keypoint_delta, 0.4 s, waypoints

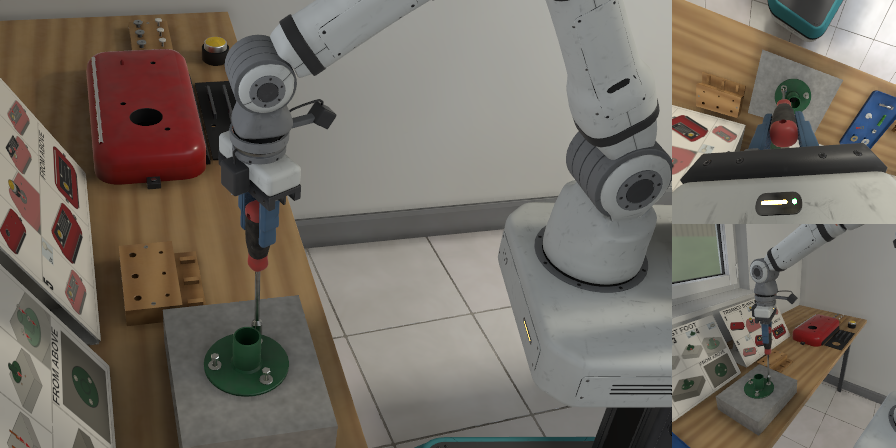R -40 788 962, 1 100 1, 61 0 -80, 31. Base. Camera 1065, 5 63 78, 100 -7 0

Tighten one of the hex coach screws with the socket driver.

R503490499510501465486501537 B500500500
